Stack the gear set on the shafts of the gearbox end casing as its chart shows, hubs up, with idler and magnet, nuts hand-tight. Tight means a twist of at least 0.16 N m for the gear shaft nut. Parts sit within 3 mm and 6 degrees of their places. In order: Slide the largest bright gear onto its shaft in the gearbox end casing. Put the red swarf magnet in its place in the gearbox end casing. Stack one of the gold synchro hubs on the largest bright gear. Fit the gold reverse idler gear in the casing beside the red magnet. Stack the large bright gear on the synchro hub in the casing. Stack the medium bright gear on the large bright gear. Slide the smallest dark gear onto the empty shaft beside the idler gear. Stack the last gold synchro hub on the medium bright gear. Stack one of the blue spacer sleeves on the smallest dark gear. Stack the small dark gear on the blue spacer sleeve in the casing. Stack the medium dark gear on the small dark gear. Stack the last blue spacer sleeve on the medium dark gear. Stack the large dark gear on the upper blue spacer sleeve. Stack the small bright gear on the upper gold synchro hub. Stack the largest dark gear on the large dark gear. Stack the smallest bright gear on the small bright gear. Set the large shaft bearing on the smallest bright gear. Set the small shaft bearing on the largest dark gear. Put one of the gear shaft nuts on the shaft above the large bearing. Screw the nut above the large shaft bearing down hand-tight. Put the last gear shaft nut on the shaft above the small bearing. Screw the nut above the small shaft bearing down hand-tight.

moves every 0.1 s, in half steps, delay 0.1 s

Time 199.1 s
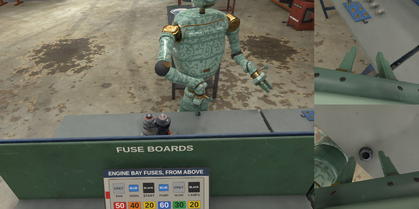C536 R556748555500600499454499411052e498651542 L685722578562557446434500425045e652700679

R502518501
hold
hold
R499498502500500500460
R498498499500500500460
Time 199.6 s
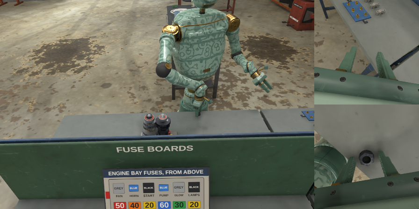C536 R556751555500600500453500412052e500654543 L685722578562557446434500425045e652700679

R498500499500500500460
R500500500500500500490
R499496502500500500490
R499472502500500500490
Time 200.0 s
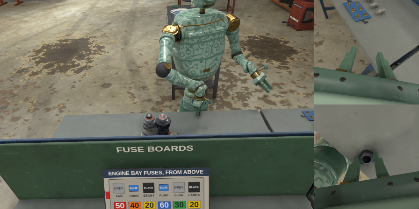C536 R556751555500600500453500412029e500654543 L685722578562557446434500425045e652700679

R497446497
R486426486
R473416470
R457424452502504501500
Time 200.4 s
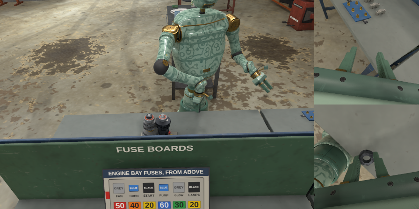C536 R555740553500600499453499412029e496647542 L685723578562557446434500425045e652700679

R446436440502506501500
R442442435500506500500e436450518
R439440432
R441442433500504503500
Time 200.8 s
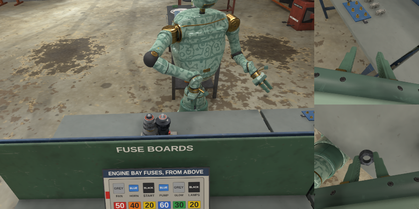C536 R544725541501600500450500413029e482635544 L685723578562557446434500425045e652700679

R442442432500506503500
R441442433500506500500
R439440432500506500500
R441440433499506502500
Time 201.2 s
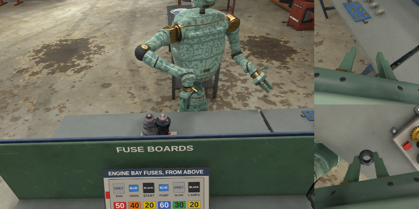C536 R531712527501600500447500415029e470628550 L685723578562557446434500425045e652700679

R441442433499506502500
R442444432
R441446430502504501500e492480506
R439452429499506502500
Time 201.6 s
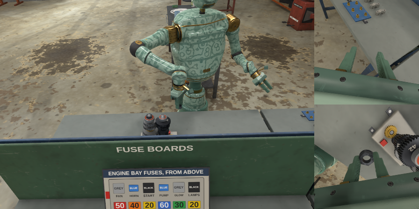C536 R518700512501600500444500417029e464625555 L685722578562557446434500425045e652700679

R439458429499506502500
R441470433499506502500
R446480437
R458492450499502502500
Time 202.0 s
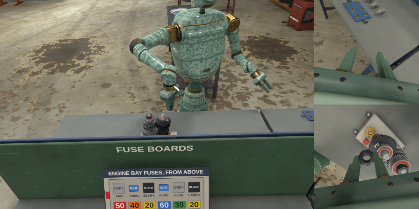C536 R504691497501600500440501420029e464622554 L685722578562557446434500425045e652700679

R471500466
R486502483499502502500
hold
R500500500
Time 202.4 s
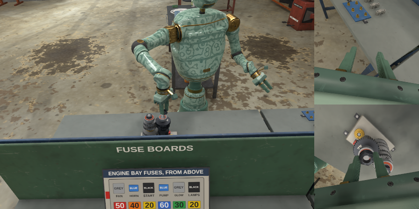C536 R497690488500600500439500421029e467623552 L685722578562557446434500425045e652700679

hold
R499502502
R493510512
R486518520
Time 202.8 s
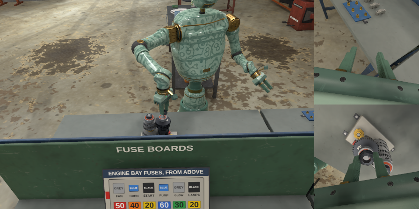C536 R496690489500600500439500421029e467623552 L685723578562557446434500425045e652700679

R490520515
R495520506
R500518500
R502516501e497514503
